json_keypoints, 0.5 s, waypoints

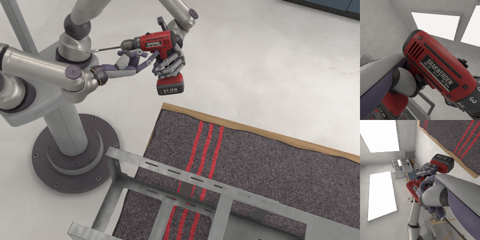R 448 176 523, -32 85 41, 57 52 -64, 0, tips 36 86 104, 29 125 132, 6 28 83, -11 24 77. L 529 185 447, 8 -99 -7, -89 -4 -45, 0, tips 16 -46 134, 23 -54 138, 6 -49 135, -12 -54 132. Camera 1069 -342 1399, -32 40 -86, 72 69 6
{"right": {"points": [486.9, 73.2, 474.2, 442.4, 170.6, 529.3, 453.7, 180.9, 516.5], "thumb": [35.6, 86.0, 103.5], "index": [29.5, 124.7, 132.2], "middle": [5.5, 27.7, 83.4], "ring": [-10.5, 24.3, 77.2]}, "left": {"points": [519.8, 304.2, 456.1, 520.4, 184.5, 442.9, 538.3, 185.3, 451.9], "thumb": [16.4, -46.2, 133.9], "index": [22.6, -53.5, 137.5], "middle": [5.5, -48.9, 135.1], "ring": [-12.1, -54.4, 131.9]}}

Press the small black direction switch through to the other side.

{"right": {"points": [490.4, 81.7, 484.8, 436.6, 178.6, 531.9, 447.5, 189.0, 518.8], "thumb": [35.5, 86.0, 103.5], "index": [28.5, 119.8, 134.1], "middle": [5.5, 28.0, 83.1], "ring": [-10.6, 24.3, 77.0]}, "left": {"points": [520.1, 300.3, 459.5, 520.4, 180.9, 443.8, 538.4, 181.5, 452.5], "thumb": [21.1, -77.0, 117.9], "index": [20.6, -30.4, 125.5], "middle": [5.5, -43.3, 131.5], "ring": [-12.4, -52.9, 131.4]}}
